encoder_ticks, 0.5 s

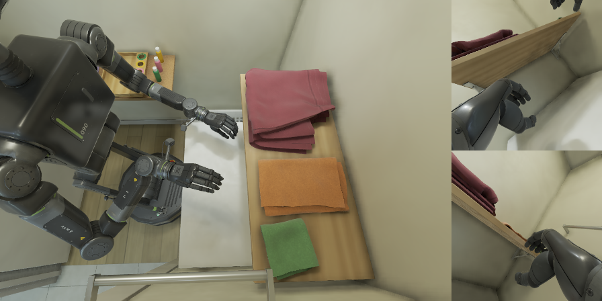R joints 16 24 -52 123 -62 -69 70, 469 -107 311, 87 -13 -47, 46 -6 88, 59, tips 15 9 124, 21 84 125, 4 84 125, -13 85 122, -27 87 109. L joints -4 21 -17 99 112 -2 -93, 494 150 137, 73 -29 -61, -57 22 -79, 34, tips 15 -22 124, 21 -71 125, 4 -71 125, -13 -72 122, -28 -73 109. Torso joints 385. Base. Camera 517 -278 987, -3 39 -92, 99 15 3
2235,2322,1454,3451,1344,1263,2847,59,15,9,124,21,84,125,4,84,125,-13,85,122,-27,87,109,2007,2292,1854,3178,3326,2020,991,34,15,-22,124,21,-71,125,4,-71,125,-13,-72,122,-28,-73,109,385,0,0,2048

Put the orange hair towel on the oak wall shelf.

done
